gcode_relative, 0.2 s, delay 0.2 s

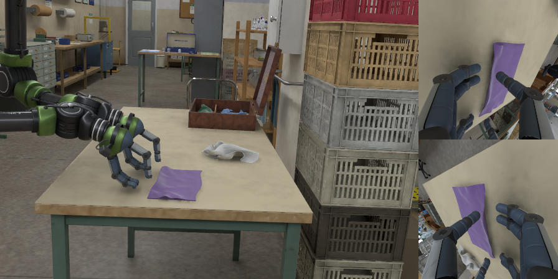R 510 -76 889, 57 -1 -82, -82 5 -57, 27, tips 0 -23 145, 12 22 147, -12 21 146. L 513 68 890, 58 1 -81, 81 7 58, 27, tips 0 22 145, 12 -21 146, -12 -21 147. Base. Camera 725 -1197 1286, -3 97 -25, 100 5 5

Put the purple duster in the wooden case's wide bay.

T1 G91 G1 X-3.1 Y-6.4 Z14.1 A0.5 B6.1 C-1.1 S32.4
T1 M100 (thumb) 0.0 -1.0 0.0
T1 M100 (index) 0.0 1.0 0.0
T1 M100 (middle) 0.0 1.0 0.0
T2 G91 G1 X2.0 Y1.1 Z14.6 A-0.4 B5.7 C0.8 S31.8
T2 M100 (thumb) 0.0 0.9 0.0
T2 M100 (index) 0.0 -1.0 0.0
T2 M100 (middle) 0.0 -1.0 0.0
